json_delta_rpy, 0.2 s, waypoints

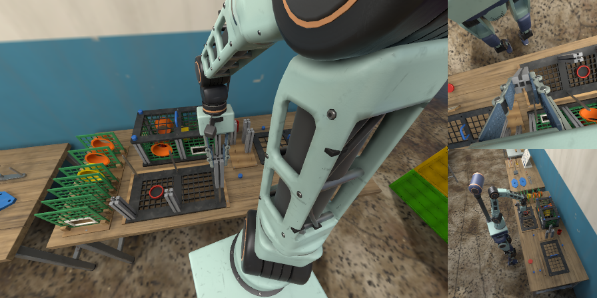R 322 8 350, -18 3 -98, 18 98 0, 31. Base. Head -20 50. Camera -8 109 817, 60 -22 -77, -34 -94 0

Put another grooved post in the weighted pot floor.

{"arm": {"position": {"x": 0.1, "y": 0.0, "z": -36.9}, "rotation": {"roll": 0.1, "pitch": -0.1, "yaw": 0.0}, "grip": 0.13}, "base": {"forward": -0.2, "left": 0.1, "turn_left": 0.0}}
